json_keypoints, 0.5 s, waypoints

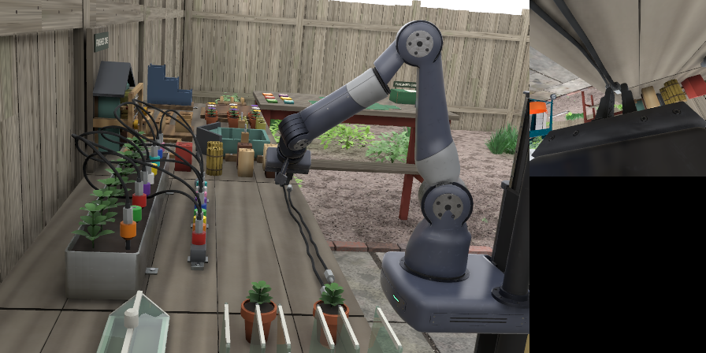R 409 -249 56, 1 -69 -72, 100 -2 3, 15. Base. Camera 626 1259 472, -11 -96 -26, -99 9 7
{"arm": {"points": [408.4, -165.6, 142.2, 391.5, -248.4, 55.2, 426.6, -249.0, 56.1]}, "base": [0.0, 0.0, 0.000]}

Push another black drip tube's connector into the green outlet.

{"arm": {"points": [440.9, -125.3, 203.6, 438.2, -174.9, 93.8, 457.3, -180.5, 97.8]}, "base": [-0.3, -0.1, 0.000]}
